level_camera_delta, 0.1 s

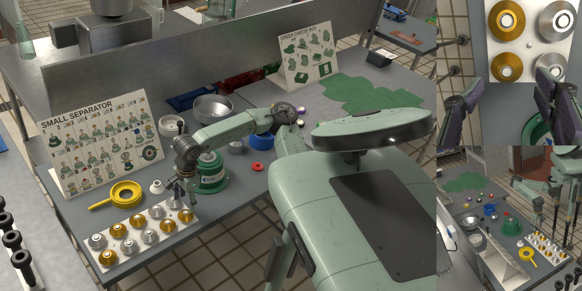R -35 1036 902, 0 100 0, -61 0 79, 66. Base. Camera 1130, 5 65 76, 100 -8 0

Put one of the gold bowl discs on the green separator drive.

R500502500500500500500 B500500500
